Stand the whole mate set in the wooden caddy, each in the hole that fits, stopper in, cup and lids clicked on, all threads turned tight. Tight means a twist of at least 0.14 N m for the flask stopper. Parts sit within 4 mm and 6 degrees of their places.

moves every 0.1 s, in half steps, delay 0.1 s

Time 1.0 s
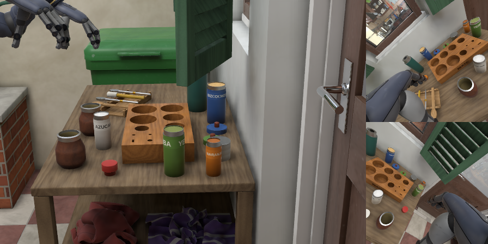C521 R415562547500600500600500500096t515488623i521606624m504606625r487607622l472604602e371537471 L414585649500600500400500500096t515512623i521394624m504394625r487393622l472396602e347577704

hold
B505500494
B518500479
L505502497 B533499463
R511506493 B540498455
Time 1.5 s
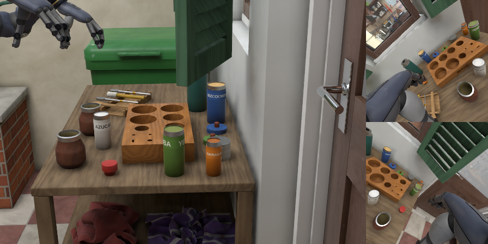C521 R417561542501600500600499496096t515488623i521606624m504606625r487607622l472604602e371537469 L421584644501600500400501504096t515512623i521394624m504394625r487393622l472396602e353577702

B535499460
R498500498 B521499477
B511500498
R480490510 L482492510 B515500520
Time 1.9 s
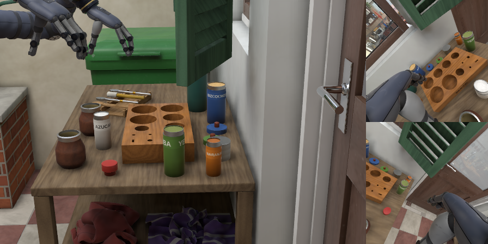C521 R429563528499600501599501486096t515488623i521606624m504606625r487607622l472604602e372537460 L443586628499600500401499514096t515512623i521394624m504394625r488393622l472396602e382577693

B527501538
R516506504 L512508502 B537501547
L518512499 B538501546
R506504501 B529501536
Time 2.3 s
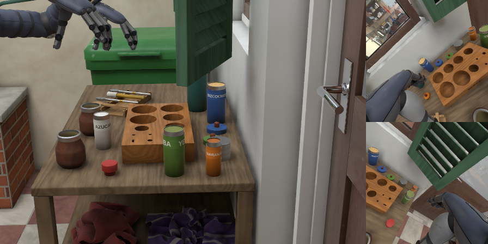C521 R445563542500600500600500498096t515488623i521606624m504606625r487607622l472604602e394537466 L447585643500600500400500502096t515512623i521394624m504394625r487393622l472396602e380577699

B513500519
R478490497 L482490497
hold
hold
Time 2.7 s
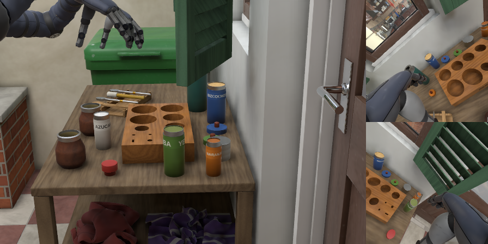C521 R451562548500600500600500503096t515488623i521606624m504606625r487607622l472604602e409537471 L448585650500600500400500497096t515512623i521394624m504394625r487393622l472396602e379577703

hold
hold
hold
hold
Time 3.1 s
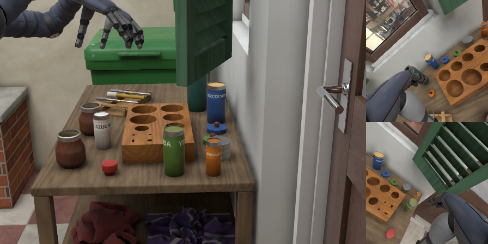C521 R452563548500600500600500503096t515488623i521606624m504606625r487607622l472604602e409537471 L449586649499600500400499497096t515512623i521394624m504394625r487393622l472396602e380577703

hold
hold
hold
Lr500501500
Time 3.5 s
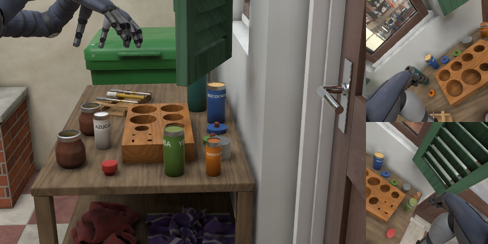C521 R451562547500600500600500503096t515488623i521606624m504606625r487607622l472604602e408537471 L449585649500600500400500497096t515512623i521394624m504394625r487393622l472396602e380577703

Li501500500m501500500r500518501l500505503
Li502500500r500547490l503533506
Li502500500m502500500r502563461l507560489
Lr503544450l507557460
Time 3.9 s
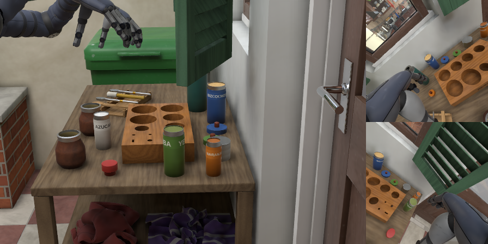C521 R451562547500600500600500503096t515488623i521606624m504606625r487607622l472604602e408537471 L448585649500600500400500497096t515512623i522395624m505394625r487428618l474417609e380577703

Lr502518458l502530455
Ll501505469
Ll501500491
L498502498500502500500t500497501i501506501m500503500r500500497l501500496
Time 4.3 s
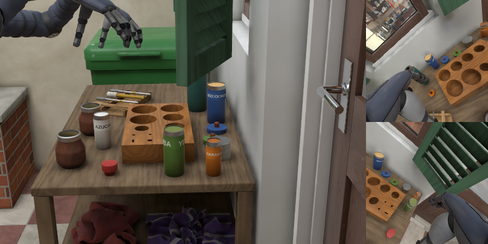C521 R451562547500600500600500503096t515488623i521606624m504606625r487607622l472604602e408537471 L448585649500600500400500497096t515512623i523394624m506394625r490460568l478461562e380577703

L488518486500516500500t500495501i501508501m500505500
L476536474500532500500m500505500l500499498
L466550464500546500500t500495501i500502500m500505500
L459558455500556500500t500495501i500502500m500502500
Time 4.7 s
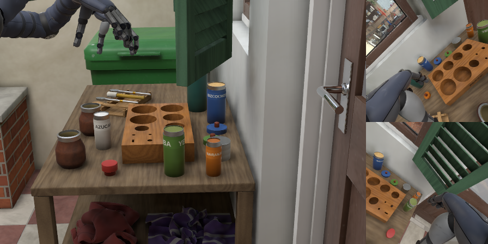C521 R451562547500600500600500503096t515488623i521606624m504606625r487607622l472604602e408537471 L445590645500600500401500514092t515507624i524402625m506399625r490460566l479461560e377578704

L456564450498560500500t500485502i499507501m500506500r500500498l500500498
L456568450498560502500t500497500i500501500m500502500r500500499l501500500
L456568450500560502500t500503499i500497500r500500501
L455566452500560500500r500500501l500500501
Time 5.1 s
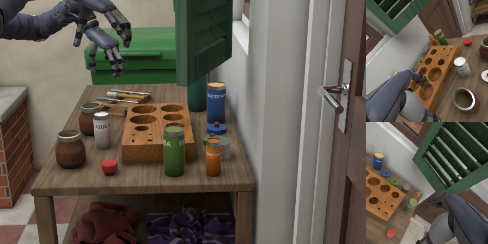C521 R451562547500600500600500503096t515488623i521606624m504606625r487607622l472604602e408537471 L435605634499600500417499556079t515499625i524406626m506403625r490460565l479461559e368581707

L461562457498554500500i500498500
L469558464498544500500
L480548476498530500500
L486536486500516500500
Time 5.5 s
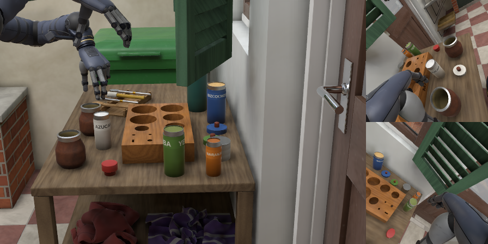C521 R451562547500600500600500503096t515488623i521606624m504606625r487607622l472604602e408537471 L428618625500600500444500583087t515504624i524402626m506403625r490460566l478461560e366586706

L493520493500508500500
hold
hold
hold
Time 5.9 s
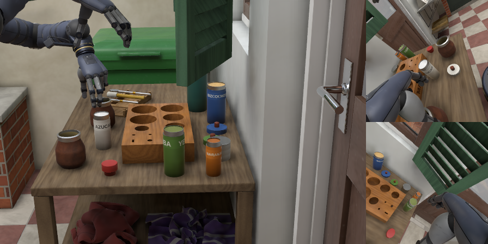C521 R451562547500600500600500503096t515488623i521606624m504606625r487607622l472604602e408537471 L426622624500600500449500586087t515504624i524402626m506403625r490460566l478461560e365588705

hold
hold
L510490516
L519484534
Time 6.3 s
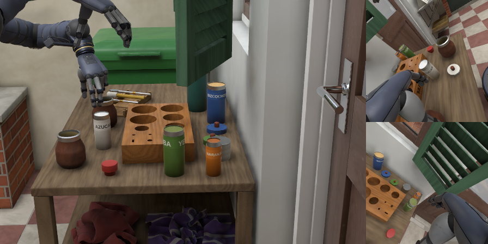C521 R451562547500600500600500503096t515488623i521606624m504606625r487607622l472604602e408537471 L426622624500600500448500586087t515504624i524402626m506403625r490460566l478461560e365588705

L523490546
L524498551
L519508542
L513514529
